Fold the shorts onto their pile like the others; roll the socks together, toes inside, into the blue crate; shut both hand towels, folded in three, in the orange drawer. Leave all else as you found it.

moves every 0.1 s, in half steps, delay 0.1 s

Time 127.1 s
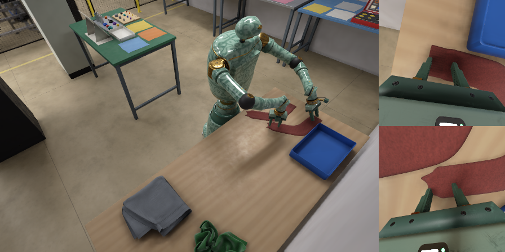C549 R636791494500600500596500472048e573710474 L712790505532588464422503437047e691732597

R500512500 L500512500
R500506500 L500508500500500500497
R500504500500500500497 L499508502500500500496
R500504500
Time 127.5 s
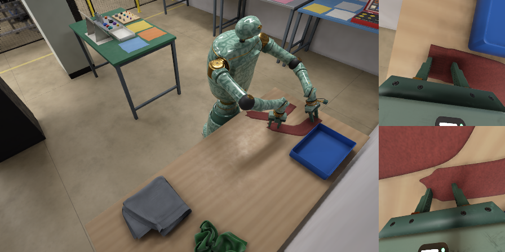C549 R636794495500600500596500472048e573712475 L712793505532587464422502437045e691733596

L500508503502500501503
hold
hold
hold
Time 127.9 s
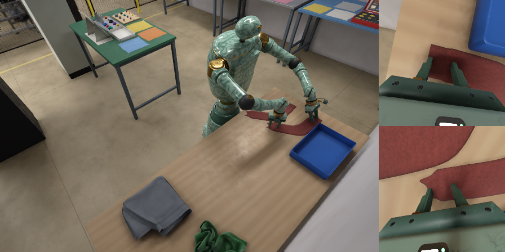C549 R636794495500600499596500472045e573712475 L712793505532587463422502437046e691733597

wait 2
R502504501502500501495 L497508500503500500494
R503504500502500501490 L496506499503500500490
R504504498 L497506498
R504504498500500500495 L497506498503500500494
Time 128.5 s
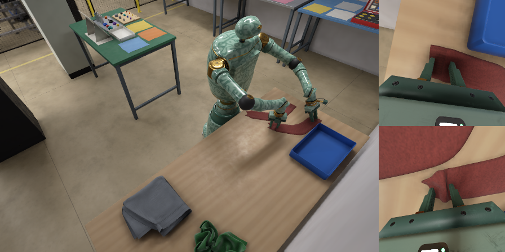C549 R637794494500600500596500472035e573712475 L712793504532587463422502437036e691734596

R506504499
R506504499500500500495 L496506499500500500495
R506504499 L495506496
R504504498499500502495 L495506496502500501495
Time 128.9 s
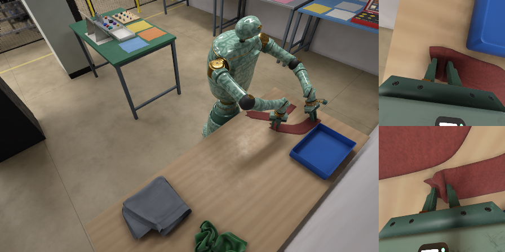C549 R638794494501600500596499472025e574712475 L711793504532587463422502437025e690734596

R504504498 L495506496
R504504498502500501495 L494504498503500500495
R504504498 L492504497
R504504498500500500495 L494504495500500500495
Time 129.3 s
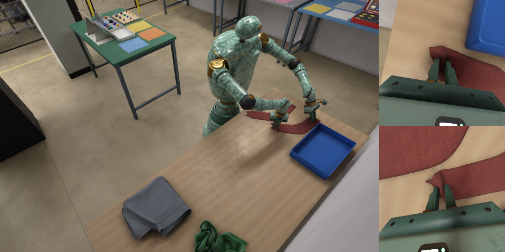C549 R639794494500600500596500473015e575712476 L710793503532588464422503437015e690734595

R504504498 L495504496
R504504498500500500497 L497504498500500500497
R506504499 L495504496
R504504498 L495504496502500501495
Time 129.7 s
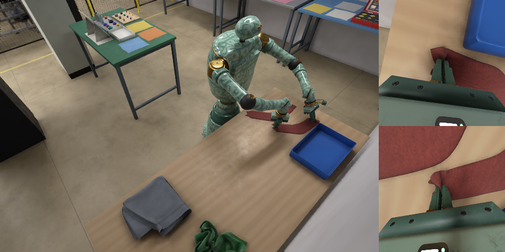C549 R640794494500600500596500473004e575712476 L710793502532587464423503437005e689734594

R504504498 L495504496
R504504498 L495504496
R504504498
hold
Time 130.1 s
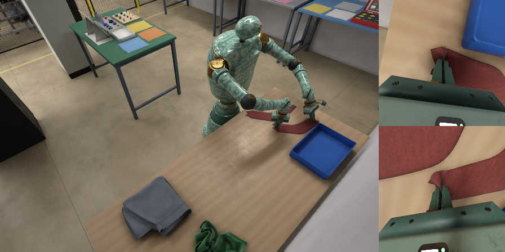C549 R641794493500600500596500473004e576713477 L709793502532588464422503437003e689734593

hold
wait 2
R498496499 L497496500
R497488500 L496488502
R497476500 L498478503
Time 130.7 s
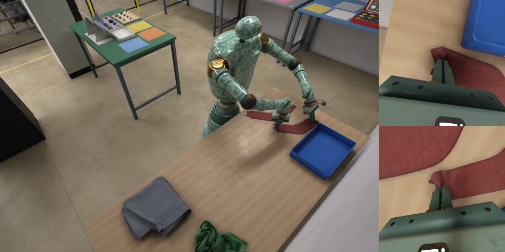C549 R641794493500600500596500473004e576713477 L708792502532588464422503437003e689734593

R493464502 L495468504
R492456504 L492462507
R489454504 L488458509
R486454505 L486456509
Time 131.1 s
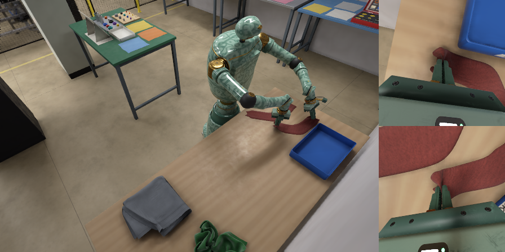C549 R640786494500600500596500473004e575708475 L707785503532588464422502437003e691732595

R484456505 L483456510
R479456505 L479456512
R475456504 L476456512
R470458507 L472458514
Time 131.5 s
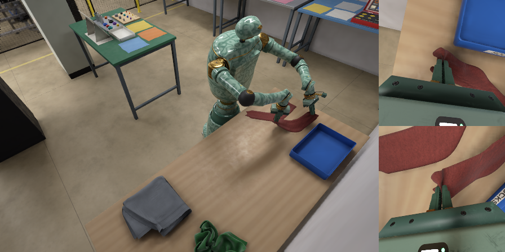C549 R636776495501600500596499473004e571702472 L703776505532588464422502437003e693729597

R470462507 L468462516500500500500e511480508
R468472509 L465470517
R467480511 L466480519
R463488513499498502500 L466488522500498503500
